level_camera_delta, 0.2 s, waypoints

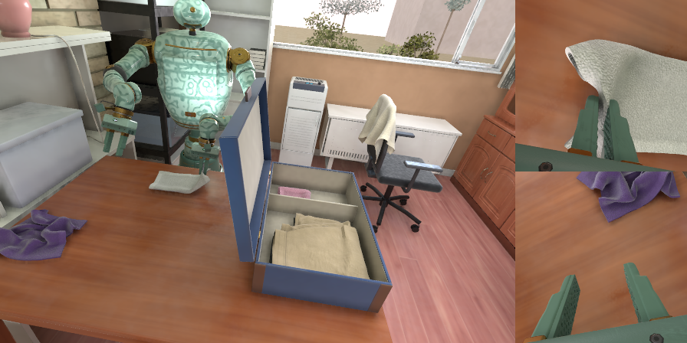R -475 484 859, -18 85 -50, -93 1 36, 47. L -182 632 996, -10 97 -22, -99 -9 5, 8. Base. Camera 709, 5 52 85, 100 -9 0

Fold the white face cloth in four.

R501500500500501500499 L470470500500500492496 B499500500
